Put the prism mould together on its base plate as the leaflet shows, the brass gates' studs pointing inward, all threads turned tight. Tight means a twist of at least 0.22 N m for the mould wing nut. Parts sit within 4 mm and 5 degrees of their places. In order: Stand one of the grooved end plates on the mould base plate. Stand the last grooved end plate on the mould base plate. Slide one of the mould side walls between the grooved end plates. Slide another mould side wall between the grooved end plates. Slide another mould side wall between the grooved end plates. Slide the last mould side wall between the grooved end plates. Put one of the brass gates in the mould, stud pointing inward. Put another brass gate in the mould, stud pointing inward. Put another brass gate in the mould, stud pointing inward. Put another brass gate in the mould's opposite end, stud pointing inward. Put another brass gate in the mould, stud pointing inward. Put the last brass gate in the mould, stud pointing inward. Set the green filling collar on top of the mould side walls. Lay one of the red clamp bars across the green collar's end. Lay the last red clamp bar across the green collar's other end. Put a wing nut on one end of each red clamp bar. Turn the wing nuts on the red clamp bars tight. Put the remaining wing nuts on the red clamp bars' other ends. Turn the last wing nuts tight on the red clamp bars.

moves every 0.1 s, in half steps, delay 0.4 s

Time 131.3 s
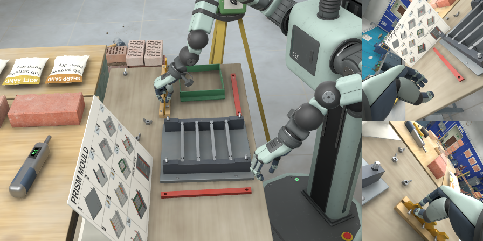C539 R472756595500600502400500502000t513531604i514545605m505537554r492535548e521657632 L545733478500600500598500519022t513478605i517443605m503444605r489443602e635658480

R508410482500488500500
R513426462500478500500
R516456448501470502500
R516482439499464503500
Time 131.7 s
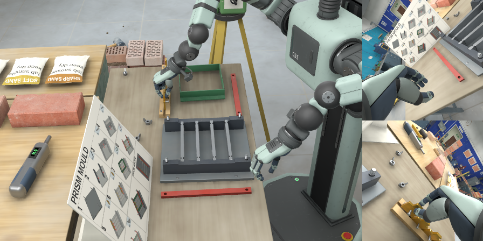C539 R472751595501600502400500502000t513531604i514545605m505538553r492536548e524652634 L545733478500600500598500519022t513478605i517443605m503444605r489443602e635658480

R517496437498460501500
R518500439498462501500
R520500438498462501500e490512487
R520498438498462501500e488514487
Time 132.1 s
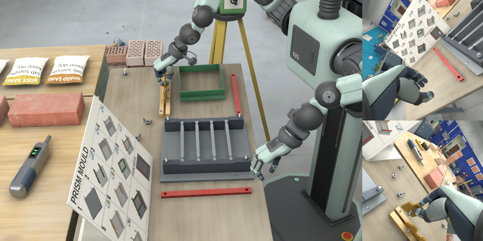C539 R474734588499600502401500488000t513532604i514545605m505538553r492536548e530645636 L546733478500600500598500519022t513478605i517443605m503444605r489443602e634658480

R520498438498462501500
R520498438498462501500
R520498438498460501500
R518498439498462501500
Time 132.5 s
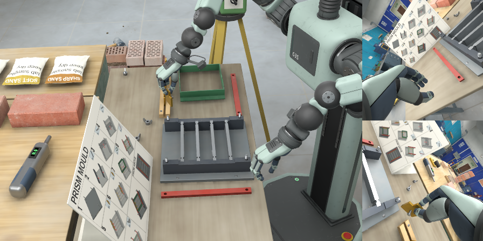C539 R477733574498600502408499461000t512532604i514545605m505538553r492536548e530646633 L545733478500600500598500519022t513478605i517443605m503444605r489443602e634658480

R520498438498462501500
R520498438498462501500
R520498438498462501500
R518498439498462501500
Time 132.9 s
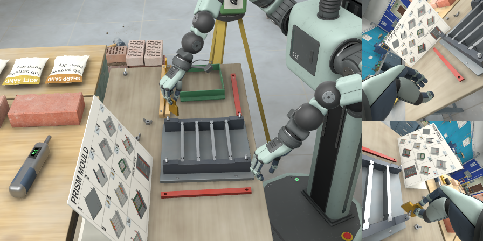C539 R481733562498600500421498439000t512532604i514545605m505538553r492536548e528648629 L545733478500600500598500519022t513478605i517443605m503444605r489443602e634658480

R518498439498460501500
R519498440497462499500
R521498440497462499500
R521500440496462502500
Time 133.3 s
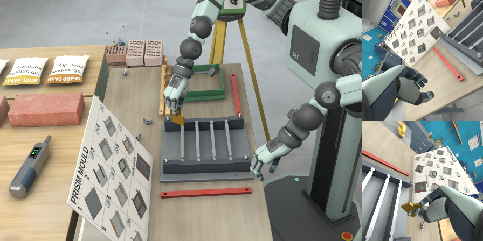C539 R485733546497600499444498417000t512532604i514545605m505538553r492536548e527651623 L546733478500600500598500519022t513478605i517443605m503444605r489443602e634658480

R519506440496464502500
R517516446497466499500
R513530462499476498500
R506536483498488501500
